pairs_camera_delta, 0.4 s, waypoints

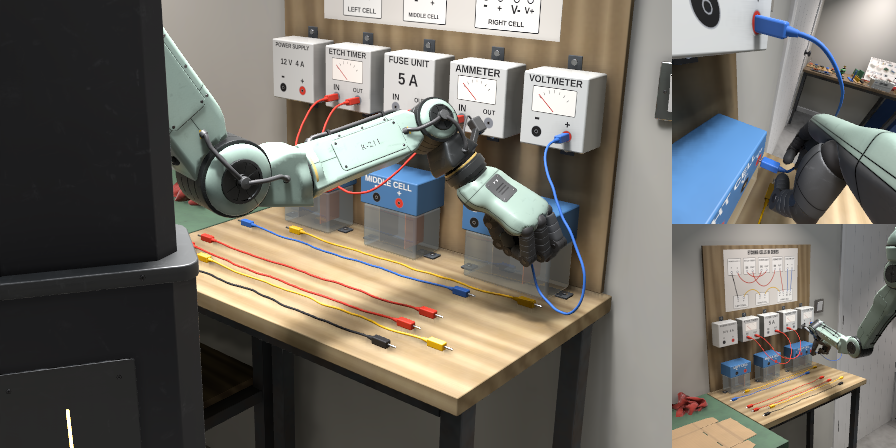R 297 51 1391, 25 78 57, 74 23 -64, 7, tips 23 37 129, 24 75 130, 8 52 92, -13 48 79. Base. Camera 592, 0 -94 -33

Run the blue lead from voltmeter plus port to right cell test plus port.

position x=-5 y=-2 z=-1 rotation rx=-0.5 ry=-0.5 rz=-0.2 grip=-1 thumb thumb_x=+0 thumb_y=+1 thumb_z=+0 index index_x=+0 index_y=-1 index_z=+0 middle middle_x=+0 middle_y=+0 middle_z=-2 ring ring_x=+0 ring_y=+1 ring_z=-1 | base forward=+0 left=+0 turn_left=+0.0
